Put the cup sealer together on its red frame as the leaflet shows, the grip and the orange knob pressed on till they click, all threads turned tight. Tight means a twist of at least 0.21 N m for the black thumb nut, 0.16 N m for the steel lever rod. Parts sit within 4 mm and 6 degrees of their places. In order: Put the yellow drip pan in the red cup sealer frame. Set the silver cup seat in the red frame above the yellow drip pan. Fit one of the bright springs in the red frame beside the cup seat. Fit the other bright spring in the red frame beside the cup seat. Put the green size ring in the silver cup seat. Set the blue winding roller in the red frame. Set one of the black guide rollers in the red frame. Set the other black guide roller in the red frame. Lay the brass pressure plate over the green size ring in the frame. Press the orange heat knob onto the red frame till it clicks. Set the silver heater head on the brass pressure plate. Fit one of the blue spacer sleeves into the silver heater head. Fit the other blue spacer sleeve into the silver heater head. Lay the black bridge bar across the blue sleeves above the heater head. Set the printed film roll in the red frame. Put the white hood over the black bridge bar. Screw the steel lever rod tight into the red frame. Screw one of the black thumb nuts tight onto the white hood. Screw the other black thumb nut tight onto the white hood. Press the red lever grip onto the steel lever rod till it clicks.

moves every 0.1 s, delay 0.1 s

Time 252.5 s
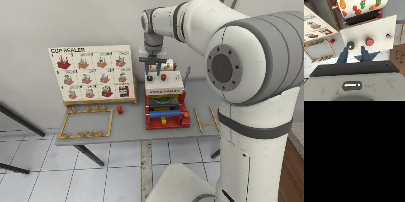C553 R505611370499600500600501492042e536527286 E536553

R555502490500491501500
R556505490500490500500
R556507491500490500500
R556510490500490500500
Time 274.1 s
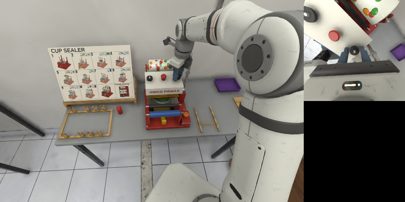C553 R533620373500600500554500584036e546526288 E536553

R500499501500442499500
R500500500500442499500
R500500499500443499500
R500500500500443500500
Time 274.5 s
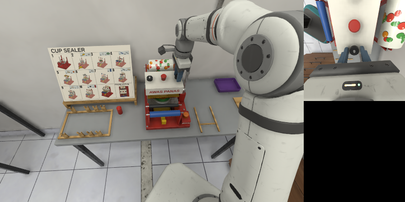C553 R533620374500600500475500597036e546526288 E536553

R500500500500442500500
R500500500501442500500
R500500500501442500500
R500499500500446500485
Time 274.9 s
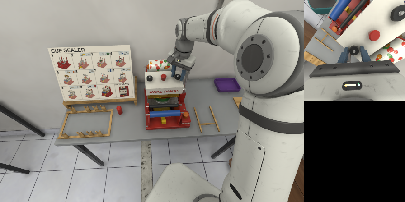C553 R533620374500600500412500547036e546526288 E536553

R500500500500466499500
R500500500500492500500
R499500500500522500500
R499500500500545501500
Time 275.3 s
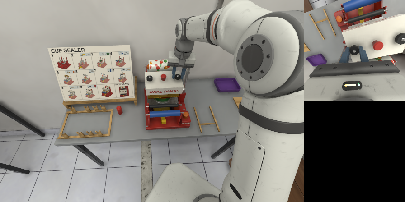C553 R533620374500600500401500514029e546526288 E536553

R499500500500556501500
R499500500500558501504
R499500500500558501500
R499500500500558501500
